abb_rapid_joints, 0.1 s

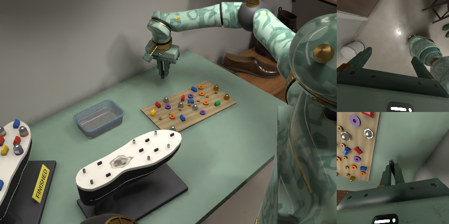R joints 110 66 -114 74 -120 93 -103, 520 -551 75, -1 -17 -99, 99 -12 1, 11. L joints 126 13 69 109 23 116 14, 202 579 301, 0 0 -100, 0 -100 0, 110. Torso joints 257. Base. Camera 273 466 787, 16 -74 -66, -97 -23 2
T_ROB_R: MoveAbsJ [110.2,65.9,-114.2,73.7,-119.5,92.9,-102.6], vmax, fine, tool0;
T_ROB_R: g_MoveTo 10.9;
T_ROB_L: MoveAbsJ [126.5,12.6,69.5,109.1,23.2,116.1,13.9], vmax, fine, tool0;
T_ROB_L: g_MoveTo 110.0;
Set_torso [257.0];
Set_base [0.0,0.0,0.0];

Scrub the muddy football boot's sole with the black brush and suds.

T_ROB_R: MoveAbsJ [110.6,59.8,-114.8,76.9,-123.5,94.5,-98.7], vmax, fine, tool0;
T_ROB_R: g_MoveTo 0.0;
T_ROB_L: MoveAbsJ [126.5,12.7,69.5,109.0,23.2,116.1,13.9], vmax, fine, tool0;
Set_base [-0.1,-0.1,0.0];
